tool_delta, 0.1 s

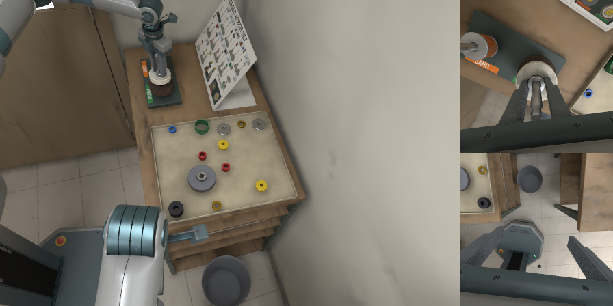R -92 678 121, 0 100 0, 7 0 -100, 128. L -202 875 887, 0 100 0, 78 0 -63, 33. Base. Camera 1020, 7 85 51, 100 -8 0

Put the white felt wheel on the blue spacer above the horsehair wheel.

R500500500 L501500500500500500510 B500500500
